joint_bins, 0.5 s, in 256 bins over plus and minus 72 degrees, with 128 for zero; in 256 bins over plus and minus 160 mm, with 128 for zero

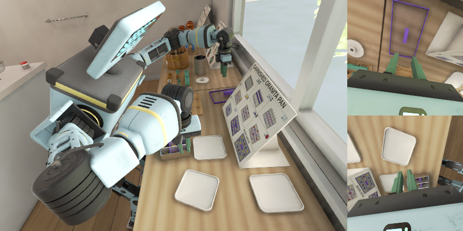R joints 150 49 -103 120 -70 88 -38, 431 -209 181, 0 1 -100, -96 -27 -1, 13. L joints 139 52 -102 78 -80 94 -142, 584 393 162, 0 0 -100, 21 -98 0, 34. Torso joints 338. Base. Camera 527 -634 659, -21 77 -60, 98 16 -13

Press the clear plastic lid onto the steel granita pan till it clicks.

127 131 128 125 127 130 122 29 113 122 127 112 124 115 121 79 128 128 128 128
